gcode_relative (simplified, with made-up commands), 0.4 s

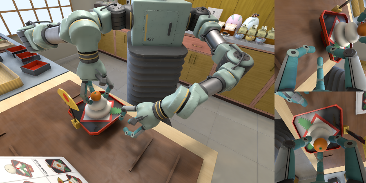R 411 -291 166, 1 0 -100, 3 -100 0, 53, tips 0 -34 147, 30 18 147, -30 17 146. L 488 -176 90, -26 -67 -70, -32 -62 72, 33, tips 0 27 145, 21 -12 144, -19 -12 144. Base. Camera 816 -183 515, -77 10 -63, 8 100 5

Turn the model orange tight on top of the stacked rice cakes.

T1 G91 G1 X0.0 Y0.0 Z0.0 A0.1 B0.1 C0.6 S52.9
T2 G91 G1 X-2.8 Y-0.8 Z-7.5 A-15.8 B7.2 C3.0 S45.6
T2 M100 (thumb) 0.0 6.6 2.5
T2 M100 (index) 9.2 -5.3 3.9
T2 M100 (middle) -10.3 -5.7 4.4
